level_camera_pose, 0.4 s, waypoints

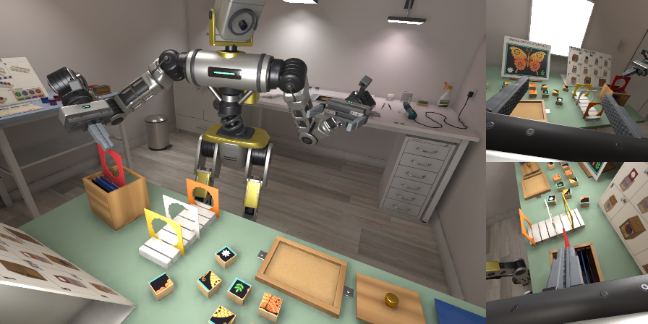R -341 280 587, 61 66 -45, -59 0 -81, 1. L 243 201 641, -71 7 -70, -70 -3 71, 110. Base. Camera 501, 2 47 88, 100 -5 0
R415570397561566455441500419001 L561550410429507430430497571110 B500500500

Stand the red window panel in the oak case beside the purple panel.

R414578398563562454441500419000
